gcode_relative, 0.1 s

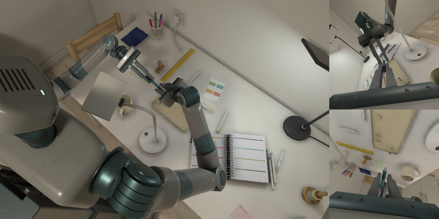R 521 -21 194, 25 67 -70, -97 15 -20, 24. L 530 39 209, -8 -93 -37, -82 27 -50, 12. Base. Camera 61 -329 1120, 37 22 -90, 53 -85 1

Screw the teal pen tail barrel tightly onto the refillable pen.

T1 G91 G1 X1.2 Y-2.1 Z0.5 A4.1 B-5.0 C0.6 S24.2
T2 G91 G1 X1.4 Y-0.8 Z0.4 A0.0 B9.2 C3.7 S0.0
